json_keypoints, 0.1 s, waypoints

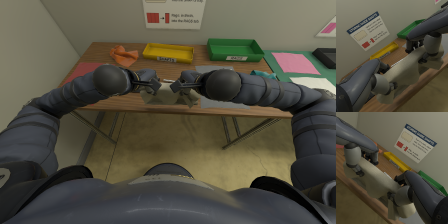R 440 -35 1001, 16 20 -97, 96 21 21, 5, tips 17 41 122, 21 63 125, 4 58 124, -12 57 122, -28 60 109. L 441 73 1001, 16 -21 -97, -96 21 -20, 10, tips 15 -34 124, 21 -61 125, 4 -57 125, -13 -53 122, -27 -55 109. Base. Head 3 58. Camera 119 4 1351, 53 3 -85, 5 -100 0
{"right": {"points": [420.3, -59.8, 1117.3, 428.0, -38.0, 998.9, 452.0, -32.9, 1004.0], "thumb": [16.6, 40.5, 122.2], "index": [21.0, 63.3, 124.8], "middle": [4.1, 57.9, 123.8], "ring": [-12.3, 56.8, 121.9], "little": [-27.9, 59.6, 108.8]}, "left": {"points": [422.0, 97.6, 1117.1, 426.5, 75.7, 998.2, 455.5, 69.5, 1004.3], "thumb": [14.7, -34.0, 124.5], "index": [20.9, -61.4, 125.5], "middle": [3.9, -57.1, 125.4], "ring": [-12.8, -53.3, 121.8], "little": [-27.4, -55.2, 109.3]}, "base": [0.0, 0.0, 0.000], "head": [0.052, 1.013]}

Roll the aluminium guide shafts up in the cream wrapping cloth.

{"right": {"points": [420.2, -59.3, 1117.8, 430.1, -37.4, 999.8, 449.2, -33.3, 1003.9], "thumb": [16.6, 48.8, 119.6], "index": [20.8, 55.3, 122.8], "middle": [4.1, 58.1, 123.8], "ring": [-12.3, 57.7, 122.0], "little": [-27.9, 59.5, 108.8]}, "left": {"points": [422.1, 97.5, 1117.6, 427.5, 75.5, 998.9, 454.3, 69.7, 1004.5], "thumb": [14.7, -36.4, 123.9], "index": [20.9, -59.6, 124.8], "middle": [3.9, -57.3, 123.8], "ring": [-12.8, -54.1, 121.8], "little": [-27.3, -56.1, 109.3]}, "base": [-0.3, 0.0, 0.000], "head": [0.057, 1.007]}
